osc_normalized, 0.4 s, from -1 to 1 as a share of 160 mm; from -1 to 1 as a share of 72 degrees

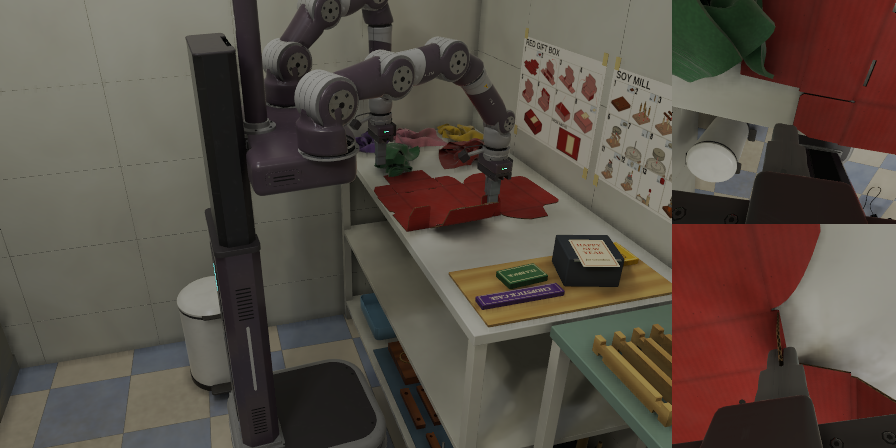R 560 -36 58, 0 0 -100, 0 -100 0, 2. L 353 281 83, 0 -1 -100, 0 -100 1, 0. Base. Camera -244 -1321 768, 24 85 -47, 96 -29 -3

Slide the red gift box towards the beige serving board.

[0.005, 0.013, -0.002, -0.002, 0.001, 0.000, 0.99, 0.004, 0.013, -0.006, -0.002, 0.001, 0.000, 1.00, -0.058, -0.163, 0.000]
